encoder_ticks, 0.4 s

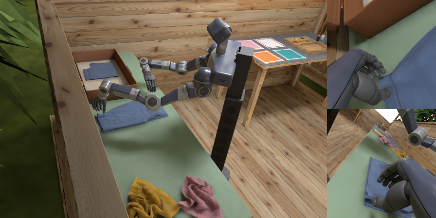R joints 17 59 -49 41 102 -113 -102, 473 -75 57, -30 35 -88, -54 70 47, 30, tips 15 24 125, 21 70 125, 4 69 125, -13 70 122, -27 72 109. L joints 27 73 -46 30 61 -72 -43, 690 314 61, -10 12 -99, -81 57 15, 30, tips 15 -24 124, 21 -69 125, 4 -69 125, -12 -69 122, -28 -72 109. Torso joints 525. Base. Camera -79 1647 1165, 21 -79 -58, -95 -31 9
2238,2719,1496,2512,3204,760,886,30,15,24,125,21,70,125,4,69,125,-13,70,122,-27,72,109,2354,2880,1525,2395,2742,1227,1555,30,15,-24,124,21,-69,125,4,-69,125,-12,-69,122,-28,-72,109,525,0,0,2048

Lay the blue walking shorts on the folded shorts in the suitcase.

2317,2716,1471,2720,3191,833,1094,30,15,24,125,21,70,126,4,70,125,-13,70,122,-28,72,109,2425,2850,1509,2552,2740,1220,1686,30,15,-24,124,21,-69,125,4,-70,125,-13,-69,122,-27,-72,109,526,0,0,2048
